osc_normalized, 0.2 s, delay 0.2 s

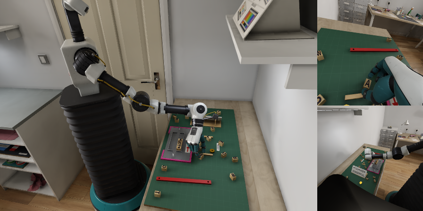R 470 -549 45, 19 -29 -94, -84 -54 0, 18, tips 16 24 124, 15 69 125, 7 44 74, -10 40 66, -22 39 60. Base. Camera 118 -1195 789, 20 83 -52, 96 -28 -9

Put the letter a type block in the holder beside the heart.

[0.000, 0.000, 0.000, 0.000, 0.000, 0.000, 0.63, 0.000, 0.000, 0.000, 0.000, 0.000, 0.000, 0.000, 0.000, 0.000, 0.000, 0.000, 0.000, 0.000, 0.000, 0.000, 0.000, 0.000, 0.000]
